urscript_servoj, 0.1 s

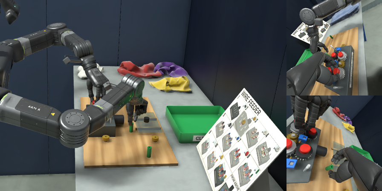R joints 86 23 -66 75 85 -70 -20, 603 -26 63, 0 0 -100, 39 92 0, 28, tips 15 25 124, 24 69 125, 6 69 125, -10 40 66, -22 40 59. L joints 111 46 -94 119 85 -56 24, 458 71 109, 0 0 -100, -60 80 0, 16, tips 15 -30 124, 24 -61 126, 6 -61 125, -10 -42 56, -22 -42 51. Torso joints 180. Base. Camera 340 -1445 762, 19 91 -38, 98 -18 8
servoj([1.5090, 0.3974, -1.1494, 1.3101, 1.4877, -1.2149, -0.3499]) # right
rq_move(180) # right
set_thumb([0.015, 0.025, 0.124]) # right
set_index([0.024, 0.069, 0.125]) # right
set_middle([0.006, 0.069, 0.125]) # right
set_ring([-0.010, 0.040, 0.066]) # right
set_little([-0.022, 0.040, 0.059]) # right
servoj([1.9456, 0.8041, -1.6328, 2.0715, 1.4920, -0.9749, 0.4142]) # left
rq_move(213) # left
set_thumb([0.015, -0.030, 0.124]) # left
set_index([0.024, -0.061, 0.126]) # left
set_middle([0.006, -0.061, 0.125]) # left
set_ring([-0.010, -0.042, 0.056]) # left
set_little([-0.022, -0.042, 0.051]) # left
set_torso([0.180])
set_base([0.000, 0.000, 0.0000])

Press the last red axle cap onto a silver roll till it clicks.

servoj([1.4982, 0.3970, -1.1514, 1.3099, 1.4814, -1.2066, -0.3527]) # right
set_index([0.024, 0.068, 0.125]) # right
set_middle([0.006, 0.068, 0.125]) # right
set_little([-0.021, 0.040, 0.059]) # right
servoj([1.9354, 0.8062, -1.6377, 2.0750, 1.4778, -0.9676, 0.4172]) # left
rq_move(251) # left
set_thumb([0.017, -0.047, 0.119]) # left
set_index([0.022, -0.051, 0.122]) # left
set_middle([0.006, -0.052, 0.121]) # left
set_little([-0.021, -0.042, 0.051]) # left
set_base([0.000, 0.000, 0.0002])
